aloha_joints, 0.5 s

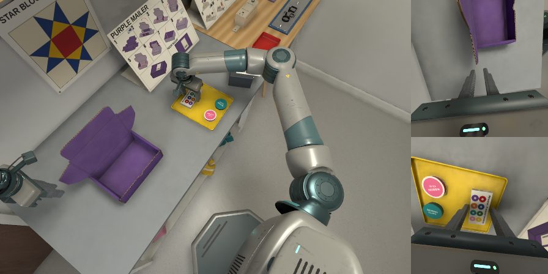R joints 95 49 -99 89 -96 90 -60, 669 -405 27, 4 -19 -98, 99 17 0, 67. L joints 121 29 -125 76 -55 77 -51, 708 226 172, 1 -11 -99, -100 -7 0, 24. Torso joints 595. Base. Camera 249 42 911, 24 -33 -91, -79 -62 1
[2.106, 0.514, -2.174, 1.321, -0.954, 1.336, -0.895, 0.19, 1.663, 0.858, -1.733, 1.547, -1.680, 1.567, -1.051, 0.52, 0.595, 0.000, 0.000, 0.000]

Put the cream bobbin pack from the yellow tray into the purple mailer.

[2.105, 0.513, -2.174, 1.320, -0.954, 1.336, -0.895, 0.19, 1.652, 0.858, -1.737, 1.546, -1.686, 1.555, -1.050, 0.34, 0.594, 0.000, 0.000, 0.000]
